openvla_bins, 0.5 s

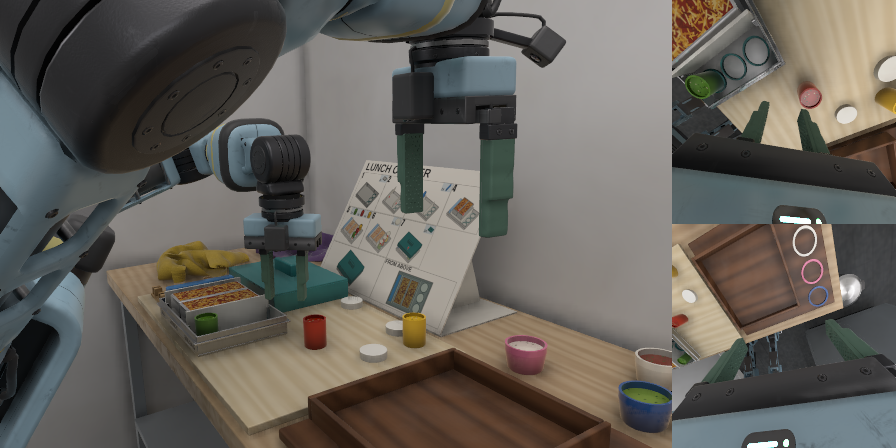R 96 -13 472, 3 98 20, 39 17 -91, 110. L -79 106 861, 2 98 21, 98 2 -19, 41. Base. Camera 380, -3 -98 -20

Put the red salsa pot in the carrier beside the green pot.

128 128 128 128 128 128 255 157 142 127 128 128 128 95 128 128 128
